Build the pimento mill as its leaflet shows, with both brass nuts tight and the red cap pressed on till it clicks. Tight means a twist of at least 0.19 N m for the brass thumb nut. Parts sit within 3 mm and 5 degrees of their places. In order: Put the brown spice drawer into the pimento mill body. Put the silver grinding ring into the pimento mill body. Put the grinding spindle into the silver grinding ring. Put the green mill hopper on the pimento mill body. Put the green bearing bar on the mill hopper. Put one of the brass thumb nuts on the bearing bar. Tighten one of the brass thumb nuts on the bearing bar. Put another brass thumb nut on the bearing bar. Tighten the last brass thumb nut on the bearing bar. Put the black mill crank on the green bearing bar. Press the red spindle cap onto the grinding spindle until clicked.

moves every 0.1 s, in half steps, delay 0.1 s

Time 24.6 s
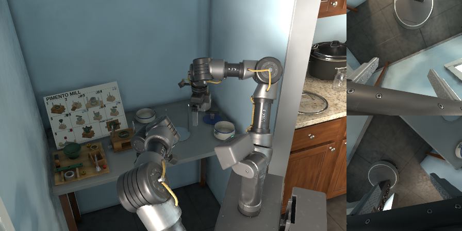C534 R526712557500600500532500595110e587648538 L479720460500600500468500405110e483651395

hold
R500496500 L500496500
R500488500e500490500 L500490500e500490500
R500478500e500478500 L500478500e499478499
R500466500e501464501 L501466499e497464500
R501456499e500456500 L501456499e500456500
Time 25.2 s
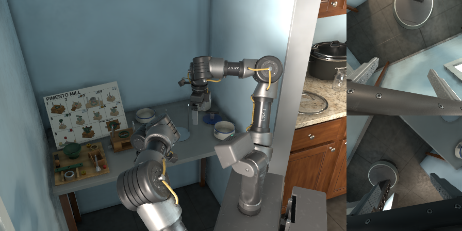C534 R526709558500600500532500595110e587644538 L479717460500600500468500405110e484647395

R500446497e499450496 L500448500e506450500
R499440499e497448492 L499442499e508448500
R500446500e497450494 L499446499e506450500
R500452500e499454499 L500452500e501454501
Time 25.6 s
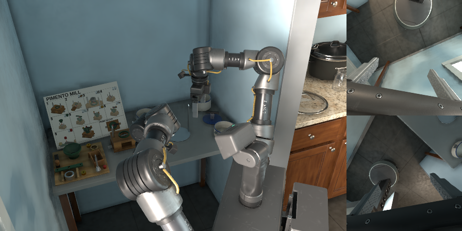C534 R526698557500600500532500595110e586634536 L479707460500600500468500405110e485637395

R500456500e500456500 L500454500e500456500
R500458500e501456501 L500456500e499456501
R501456499e501456501 L500456500e500456500
R501456499e501456501 L501458499e497456500
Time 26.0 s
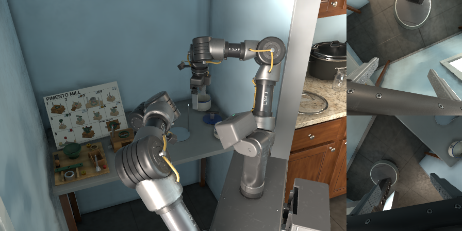C534 R526689558500600500532500595110e587625537 L479698460500600500468500405110e485629395

R500454500e500454500 L501456499e500454500
R500454500e500454500 L500454500e500454500
R500452500e499454499 L500452500e501454501
R500456500e501456501 L500456500e500456500
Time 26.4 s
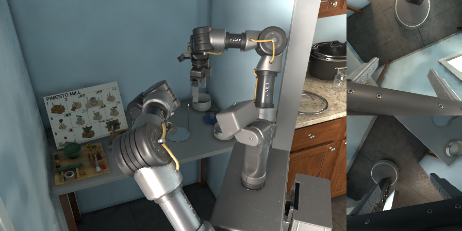C534 R526680558500600500532500595110e587616536 L479689460500600500468500405110e485619395

R500458500e501456501 L500458500e499456499
R500456497e500454500 L499454499e500454500
R500454497e500454500 L500452500e500454500
R500452500e500454500 L501452499e500454500
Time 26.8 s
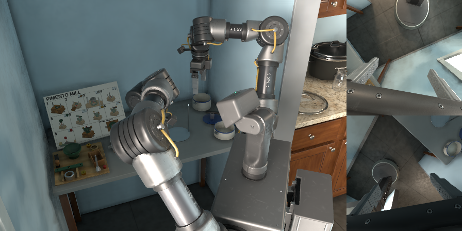C534 R526671557500600500532500595110e587607536 L479680460500600500468500405110e485610395

R500454500e501456501 L501456499e499456499
R500456500e501456501 L500458500e499456499
R500462500e503458506 L500462500e494458500
R500470500e504464510 L499470499e489464500
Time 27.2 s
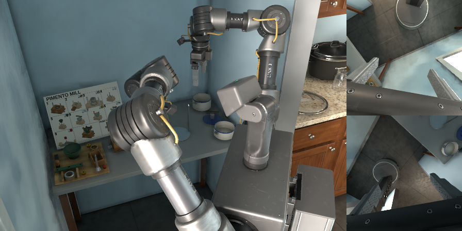C534 R526663557500600500532500595110e587600537 L479672460500600500468500405110e485604395

R500482500e503478508 L499482499e492476500
L500492500
hold
hold
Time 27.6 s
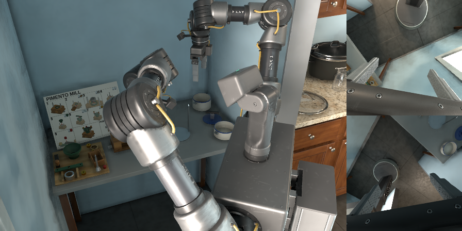C534 R526659558500600500532500595110e587596538 L479668460500600500468500405110e483599395

hold
hold
R499498496500498500500
R494494475497488503500
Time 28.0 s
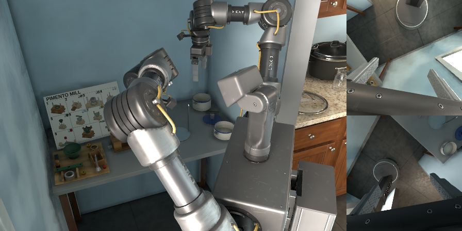C534 R526659557500600500532500595110e587596538 L479668460500600500468500405110e483599395

R487486432493468510500
R492474379488442516500e556506488
R512468331488418519500e576510482
R550470307492402514500e592518480
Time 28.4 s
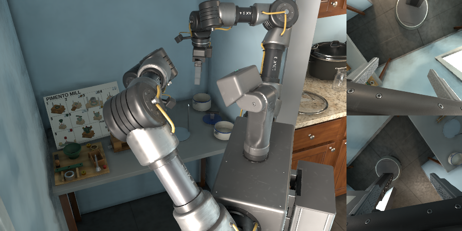C534 R524656542494600494505507600110e592596537 L479668461500600500468500405110e483599395

R588484310499396507500e597528483
R612506344508402500500e592532486
R615522389515416493500
R596528435517438491500
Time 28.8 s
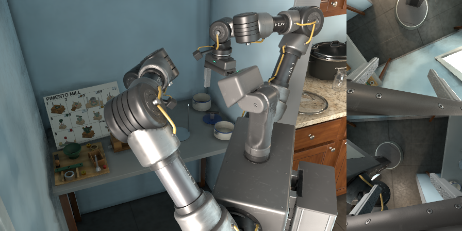C534 R544655505496600495436502577110e614602532 L479668460500600500468500405110e483599395

R560522469511464494500
R528512488504484496500
hold
hold
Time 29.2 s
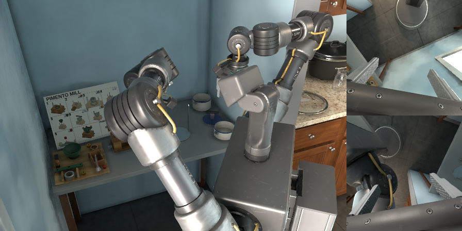C534 R553658502500600500425500566110e619604531 L479668460500600500468500405110e483599395

L499500499
hold
B501500498
B503500492
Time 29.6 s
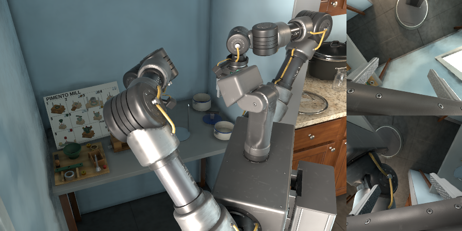C534 R553658501500600500425500566110e619604532 L479668460500600500468500405110e483599395

B505500484
B508500475
B512500467
L500500503 B515499459
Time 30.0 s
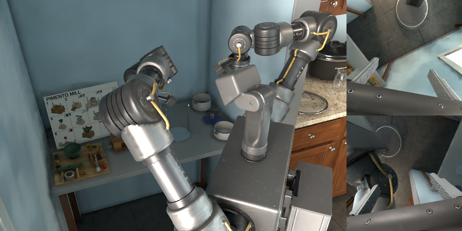C534 R555658503500600500430500571110e623604529 L479668467500600500461500408110e478599403

R499500502 B516499451
L500500503 B519499445
B521499439
R502500501 B523499433
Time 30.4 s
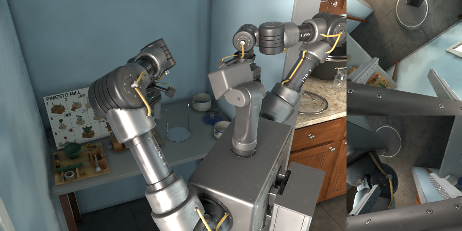C534 R560658507500600500440500580110e629604524 L480668482500600500449500414110e472599415

B525498428
B527498424
B527498423
L501500503 B528498421
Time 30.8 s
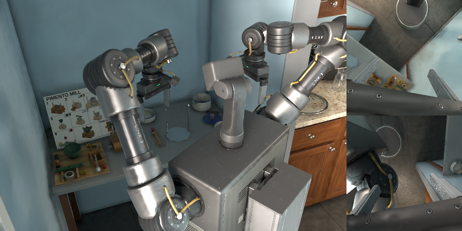C534 R569658511500600500459500591110e640604513 L485668505500600500431500427110e463599441

B528498418
B528498418
R502500498 B528498419
B528498420
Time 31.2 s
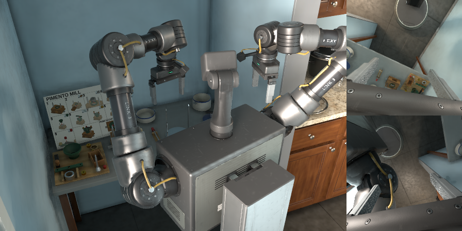C534 R580658514500600500483500599110e649604498 L497668528500600500415500447110e459599471

B527498422
B527498424
B525498429
B523498435
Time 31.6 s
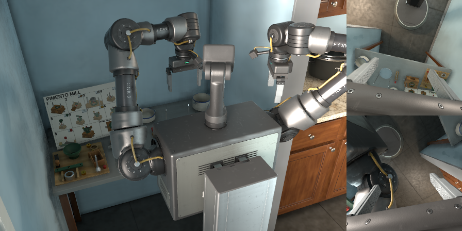C534 R590658514500600500506500600110e654605481 L513668547500600500405500468110e463599501

B521498440
B519498446
B516499454
L497500499 B514499461
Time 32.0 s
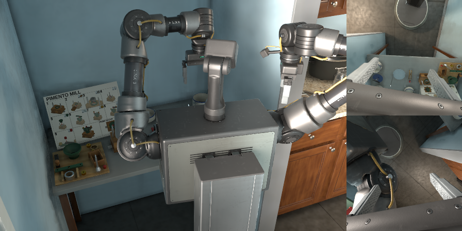C534 R599658512500600500526500597110e655605466 L530668559500600500401500487110e473599526

R497498499 B511499467
B508499475
B506499483
R497500499 L497498497
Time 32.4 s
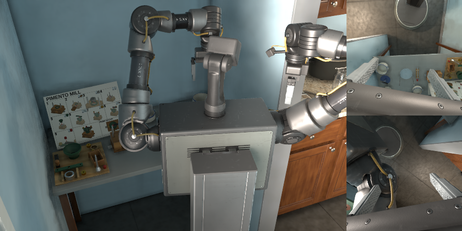C534 R602658511500600500533500595110e655604461 L536668563500600500400500494110e477599534

R498500501
hold
hold
hold
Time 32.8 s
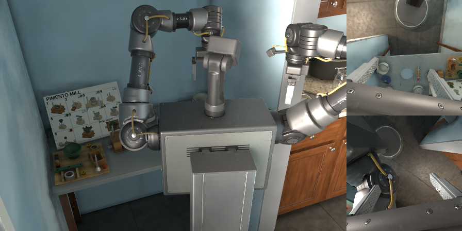C534 R602658511500600500533500594110e654604460 L536668563500600500400500495110e478599535

hold
B500500500
B505500499
B515500496
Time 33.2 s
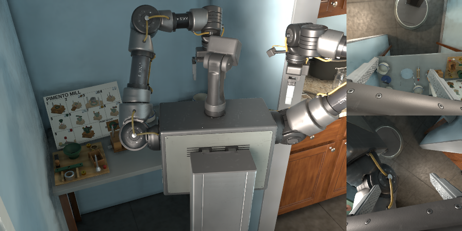C534 R602658511500600500534500594110e654604461 L537667564500600500400500495110e478599536

B528500494
B541500494
B551500492
B558500488
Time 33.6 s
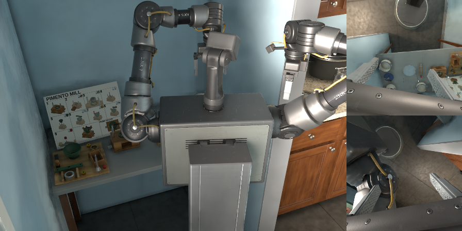C534 R603658521500600500536500593110e654604468 L539667576500600501400500498110e479599548

B561500486
B561500485
B558500485
B551500486
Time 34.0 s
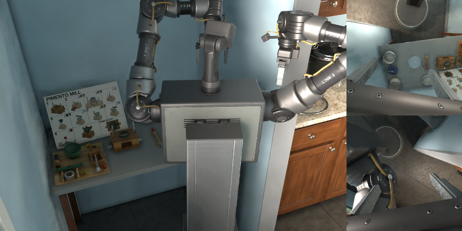C534 R604658546500600500540500592110e653604489 L543668604500600500400500502110e482599576

B541500489
B529500492
B516500495
hold
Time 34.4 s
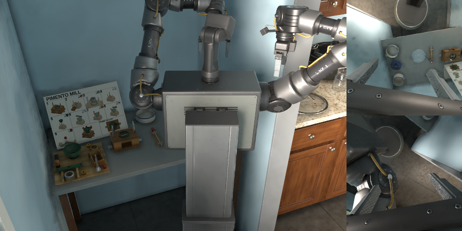C534 R606658562500600499543501590110e653604505 L546668621500600499400500505110e485599597

hold
hold
hold
hold
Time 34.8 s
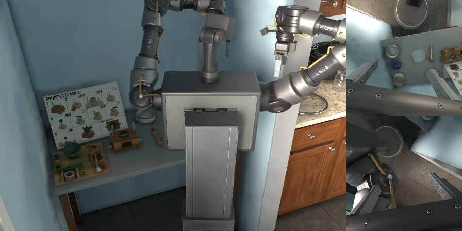C534 R606658559500600500543500590110e653604505 L546667618500600500400500505110e485599597

hold
hold
hold
hold
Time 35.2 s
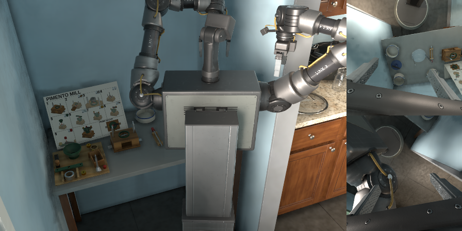C534 R606658561500600500543500590110e653604505 L547668620500600500400500505110e485599598

hold
hold
E507502
E529507
